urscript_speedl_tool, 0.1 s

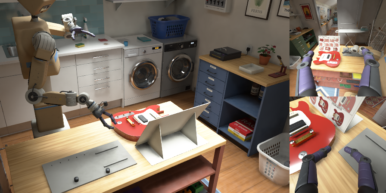R -165 867 1311, 73 66 -14, -19 1 -98, 34, tips 0 -26 146, 0 25 147. L -399 454 1740, 61 21 -77, -78 0 -62, 126, tips 0 75 146, 0 -74 147. Base. Camera 979, 1 46 89, 100 -3 0

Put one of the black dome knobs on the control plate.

speedl(in_tool([-0.013, 0.283, -0.017, -0.66, 0.06, 0.55]), a=5) # right
rq_move(185) # right
set_thumb([0.000, 0.000, 0.000]) # right
set_index([0.000, 0.000, 0.000]) # right
speedl(in_tool([0.000, 0.000, 0.000, 0.00, 0.00, 0.00]), a=5) # left
rq_move(0) # left
set_thumb([0.000, 0.000, 0.000]) # left
set_index([0.000, 0.000, 0.000]) # left
set_base([0.000, 0.000, 0.00])
